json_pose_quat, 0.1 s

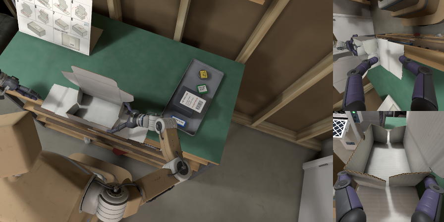R 397 -97 46, 0 88 -47, 100 0 0, 126, tips 0 -85 138, 0 82 140. L 344 283 70, 1 -77 -64, 0 64 -77, 49, tips 0 33 146, 0 -33 147. Base. Camera 39 -371 1230, 37 3 -93, 32 -94 9
{"right": {"position": [0.397, -0.097, 0.046], "rotation": [0.365, -0.608, -0.604, -0.364], "gripper": 0.126, "thumb": [0.000, -0.085, 0.138], "index": [0.000, 0.082, 0.140]}, "left": {"position": [0.344, 0.283, 0.070], "rotation": [0.002, -0.002, 0.905, -0.425], "gripper": 0.049, "thumb": [0.000, 0.033, 0.146], "index": [0.000, -0.033, 0.147]}, "base": [0.000, 0.000, 0.000]}

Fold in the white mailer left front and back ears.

{"right": {"position": [0.396, -0.097, 0.044], "rotation": [0.364, -0.609, -0.604, -0.363], "thumb": [0.000, -0.074, 0.144], "index": [0.000, 0.060, 0.148]}, "left": {"position": [0.341, 0.284, 0.063], "rotation": [0.002, -0.002, 0.903, -0.429], "index": [0.000, -0.033, 0.146]}}
